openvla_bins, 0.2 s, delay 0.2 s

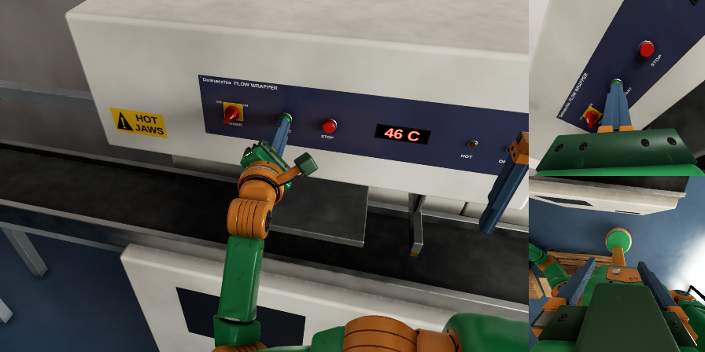R 284 55 416, 1 74 67, 97 16 -19, 80. L 33 -90 717, 24 -66 72, 66 65 38, 0. Camera 1677, -1 -74 -67

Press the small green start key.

127 129 127 128 128 128 255 129 128 128 128 128 128 0
